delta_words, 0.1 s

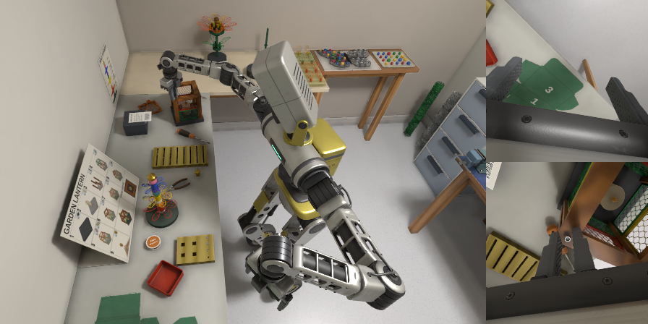R -303 939 1235, 0 100 0, 53 0 85, 16. L 99 786 253, -1 100 0, 66 0 -75, 110. Base. Camera 1925, 4 76 65, 100 -5 0

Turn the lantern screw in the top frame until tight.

R right 0 cw 12 close 8 L right 0 B500500500
